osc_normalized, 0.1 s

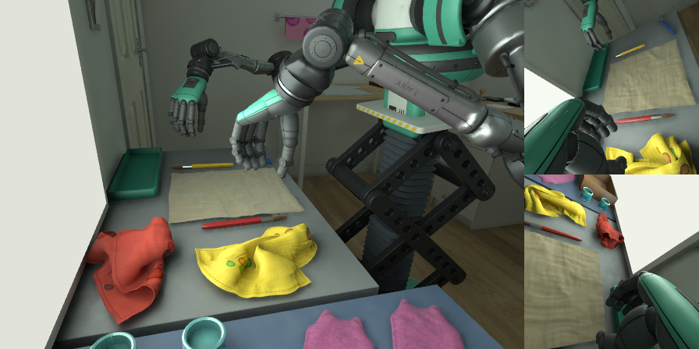R 538 -131 862, 0 0 -100, 50 87 0, 36, tips 15 21 125, 21 72 125, 4 73 125, -12 73 122, -27 75 109. L 430 240 897, 0 0 -100, -49 87 0, 36, tips 15 -21 124, 21 -72 125, 4 -72 125, -12 -73 122, -27 -75 109. Base. Camera 562 718 1089, -22 -89 -39, -97 23 2

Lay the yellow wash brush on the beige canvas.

[-0.021, -0.061, -0.043, -0.011, 0.006, 0.097, 0.24, 0.000, 0.000, 0.000, 0.000, 0.000, 0.000, 0.000, 0.000, 0.000, 0.000, 0.000, 0.000, 0.000, 0.000, 0.000, 0.023, -0.085, -0.037, 0.000, -0.001, -0.107, 0.25, 0.000, 0.000, 0.000, 0.000, 0.000, 0.000, 0.000, 0.000, 0.000, 0.000, 0.000, 0.000, 0.000, 0.000, 0.000, 0.000, 0.000, 0.000]
